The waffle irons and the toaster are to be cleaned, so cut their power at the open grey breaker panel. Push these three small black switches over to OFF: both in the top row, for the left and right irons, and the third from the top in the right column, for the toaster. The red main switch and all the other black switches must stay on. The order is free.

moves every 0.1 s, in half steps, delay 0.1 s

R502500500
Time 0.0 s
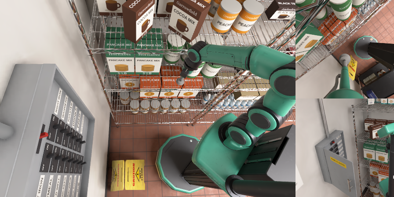C565 R555692366498599511581508442040e599584306

R488492495504496502500
R465478484508490508500
R443464471513484511500
R426454459517478515500
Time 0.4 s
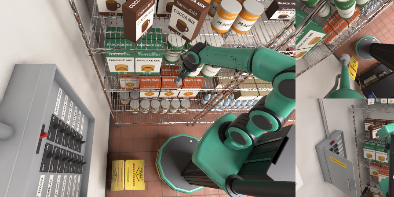C565 R550689364494599515584513447040e600583303

R418450452519474519500
R418450448519474521500
R421452445517474521500
R421452443515472521500
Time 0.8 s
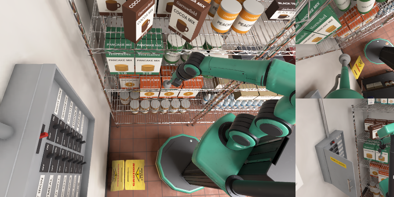C565 R530677351475593527589533469040e607582293

R423452439513470521500
R425452437513470521500
R427452435513470521500
R429452433511470520500
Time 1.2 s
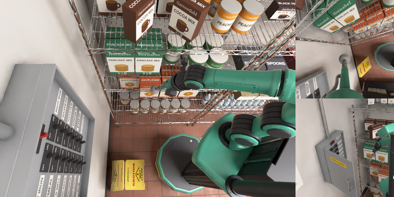C565 R516668339458586530588547490040e612582291

R429452433511468520500
R429450431511468520500
R433450429511468518500
R433448427509468518500
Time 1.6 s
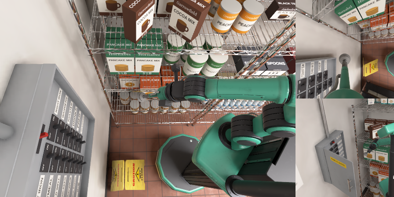C565 R500658324440576525580558514040e614582291

R435448429509470516500
R435448427511470516500
R435450427511470514500
R435448427511472514500
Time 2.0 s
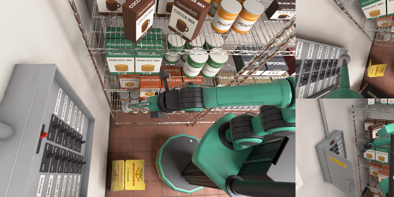C565 R484645306427566516566564539040e611582292

R435448427511474512500
R435448427510474510500
R435450427512474509500
R435450427512474507500
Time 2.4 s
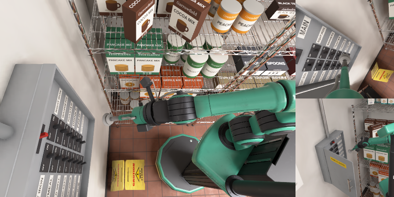C565 R471635291421561508555564554040e605582292

R437452429512476505500
R439456433512478505500
R449464440510480504500
R460470452508484504500
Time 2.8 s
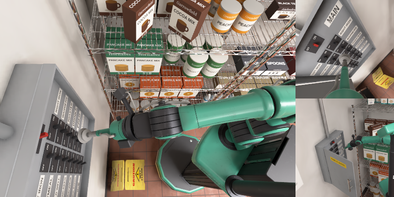C565 R458626276419558500543560568040e593583289

R477480471504490502500
hold
hold
hold
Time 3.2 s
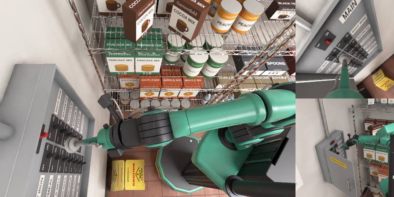C565 R453622270418558497538558572040e587585288

hold
hold
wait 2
R504498504
hold
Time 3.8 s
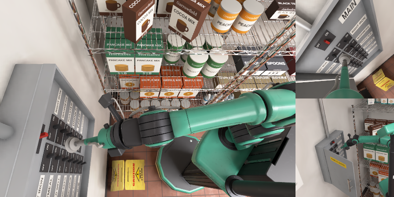C565 R453622270418558497538558572040e587585288

hold
hold
R478492505
R456484510
R450490508
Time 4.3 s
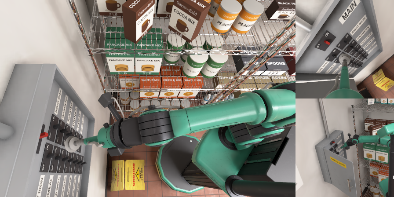C565 R452622271418557497538558572040e585585288

R460496504
R478498497500500502500
R493494488
R503494476
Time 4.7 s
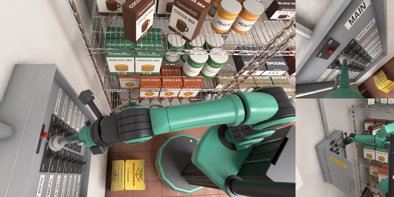C565 R442621271419558497538558572040e577589287

R505498470
R503500472
R505500488
R519498513
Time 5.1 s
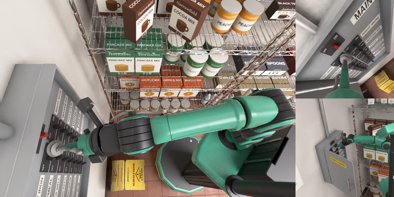C565 R443620266418557497538558572040e576589285

R532498539
R533496567
R526498585
R510500590
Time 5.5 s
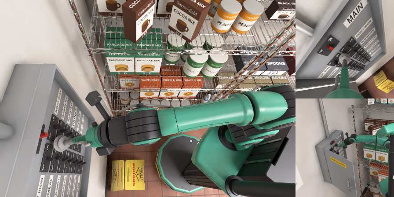C565 R448620275418557497537558572040e583586289

R496502584
R477498563
R466500540
R474500511
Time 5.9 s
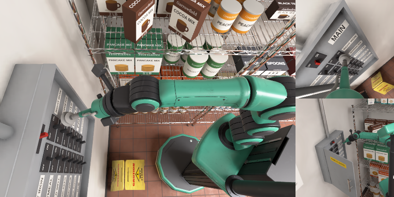C565 R445620291418557497538558572040e579588292

R490498490
R501496474
R505498468
R505498474
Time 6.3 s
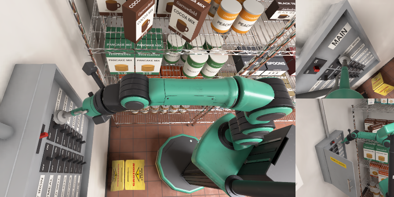C565 R442620289418557497538558572040e577588292

hold
R503506518
R504518542
R504550538
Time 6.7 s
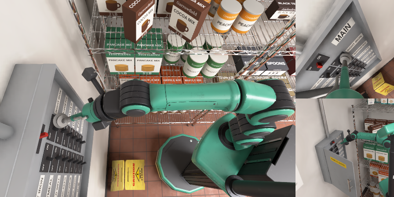C565 R442621287418557497538558572040e577588291

R505582520
R504598508
R504592504
R504562494
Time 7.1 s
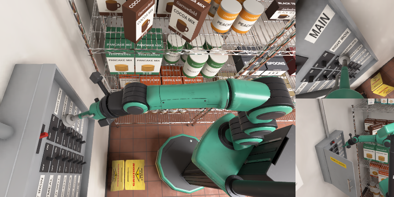C565 R442636292418557497538558572040e577589293

R503528484
R503506472
R505500468
R503498476
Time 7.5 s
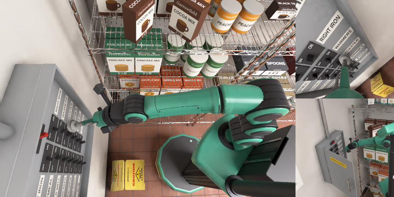C565 R442645288418557497538558572040e576589291

hold
hold
hold
R526498507
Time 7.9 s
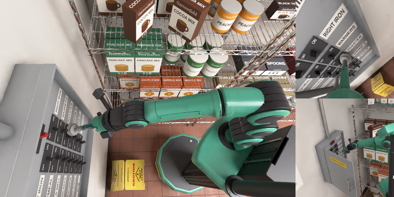C565 R442645286418557497538558572040e575589291

R551494514
R579484516
R599476514
R609474511
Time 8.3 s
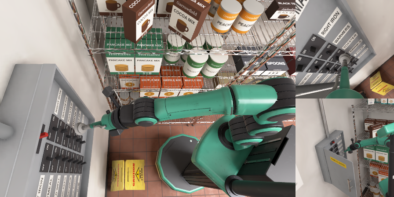C565 R451644288418557497538558572040e584586292

R605478511
R585482510
R560488507
R530494505
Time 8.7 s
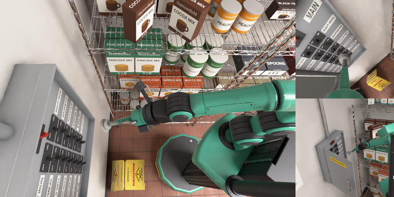C565 R473640290417556497537558572040e605582292

hold
R500500504
hold
hold
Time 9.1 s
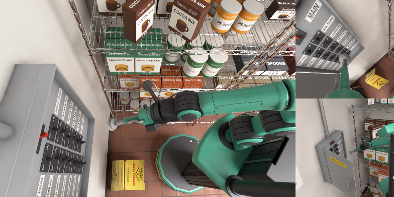C565 R476639290418557497538558572040e609582292

hold
hold
hold
hold
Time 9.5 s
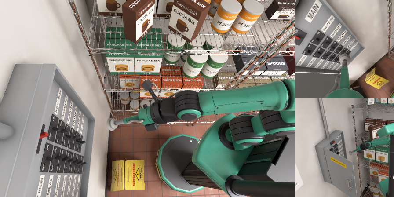C565 R476639290418557497538558572040e609582292

hold
hold
hold
hold
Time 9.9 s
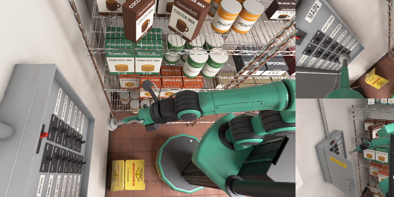C565 R476639290418557497538558572040e609582292

hold
hold
hold
hold
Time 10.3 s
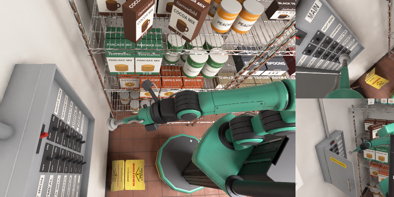C565 R476639290418557497538558572040e609582292

done
